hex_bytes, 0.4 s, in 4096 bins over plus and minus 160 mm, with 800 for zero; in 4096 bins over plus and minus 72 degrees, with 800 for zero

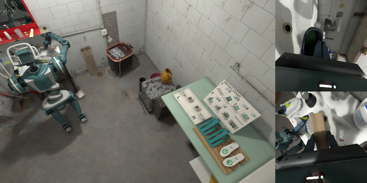R -1199 1414 1645, -54 81 -25, 4 32 95, 39. L -1307 1494 1510, -47 21 86, 5 -96 26, 3. Base. Camera 2292, 0 83 56, 100 0 0

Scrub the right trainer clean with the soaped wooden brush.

800800800800800800BB37EE7D982982F7D380DFFF800800800
